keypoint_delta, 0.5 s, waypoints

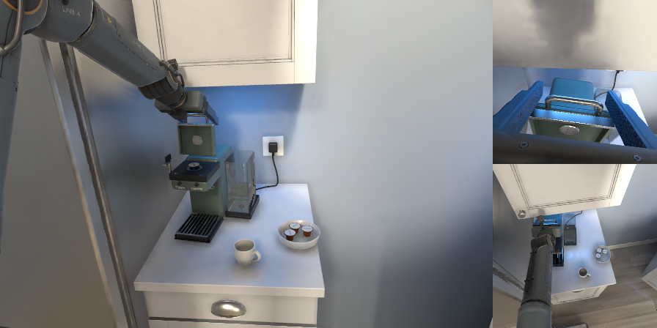R -160 249 1007, 20 56 80, 97 1 -25, 99. Camera 602, -2 37 93, 100 5 0

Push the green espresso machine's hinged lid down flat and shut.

R486518441488532478497532475
